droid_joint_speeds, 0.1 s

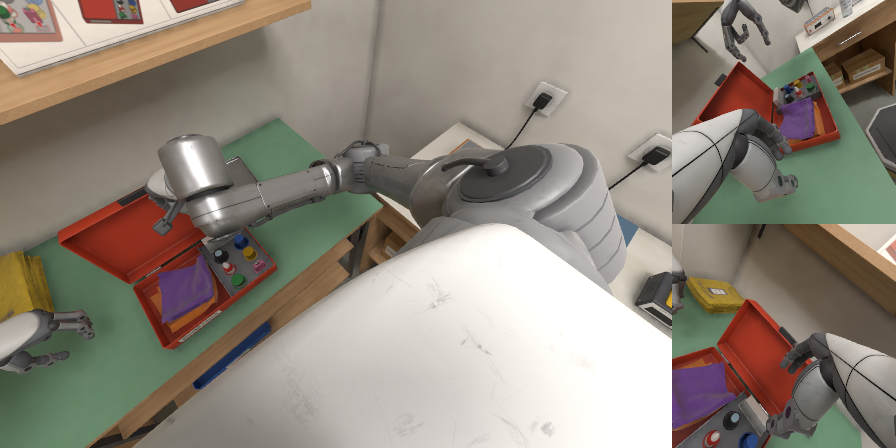R joints 44 26 -58 130 17 -97 60, 535 11 250, 10 4 -99, 92 38 11, 73, tips 11 7 134, 26 96 135, 7 96 135, -11 43 71. L joints 62 87 -94 125 95 -22 -31, 483 327 143, 0 0 -100, -37 93 0, 30, tips 15 -27 134, 25 -74 135, 7 -74 135, -11 -43 71. Torso joints 889. Base. Head -40 60. Camera 107 -41 711, 39 -33 -86, -64 -77 0

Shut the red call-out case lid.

[0.23, -0.21, 0.14, -0.33, -0.22, -0.32, 0.30, 0.19, 0.000, 0.000, 0.000, 0.000, 0.000, 0.000, 0.000, 0.000, 0.000, 0.000, 0.000, 0.000, 0.00, 0.00, 0.00, 0.00, 0.00, 0.00, 0.00, 0.71, 0.000, 0.000, 0.000, 0.000, 0.000, 0.000, 0.000, 0.000, 0.000, 0.000, 0.000, 0.000, 0.000, 0.000, 0.000, 0.00, 0.00, 0.00]
